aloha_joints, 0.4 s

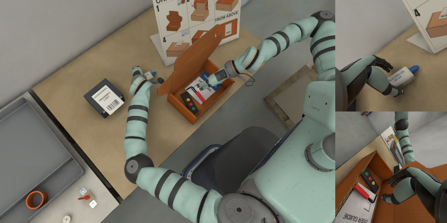R joints 71 71 -67 135 65 -46 25, 432 -84 113, 32 9 -94, 24 96 17, 30, tips 13 18 104, 18 61 105, 3 61 105. L joints 69 34 -57 72 59 -49 63, 673 50 25, 7 -31 -95, -97 19 -13, 55, tips 13 -6 104, 17 -74 105, 4 -74 105. Torso joints 187. Base. Camera 284 319 858, 21 -27 -94, -69 -73 5
[1.211, 0.599, -1.000, 1.256, 1.038, -0.863, 1.093, 0.68, 0.013, -0.006, 0.104, 0.017, -0.074, 0.105, 0.004, -0.074, 0.105, 1.240, 1.239, -1.168, 2.354, 1.139, -0.807, 0.439, 0.37, 0.013, 0.018, 0.104, 0.018, 0.061, 0.105, 0.003, 0.061, 0.105, 0.187, 0.000, 0.000, 0.000]

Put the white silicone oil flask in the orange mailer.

[1.203, 0.593, -1.000, 1.251, 1.024, -0.854, 1.094, 0.55, 0.013, -0.014, 0.104, 0.018, -0.068, 0.105, 0.004, -0.068, 0.105, 1.239, 1.239, -1.168, 2.354, 1.138, -0.807, 0.438, 0.38, 0.013, 0.019, 0.104, 0.018, 0.060, 0.105, 0.003, 0.060, 0.105, 0.187, 0.000, 0.000, 0.000]
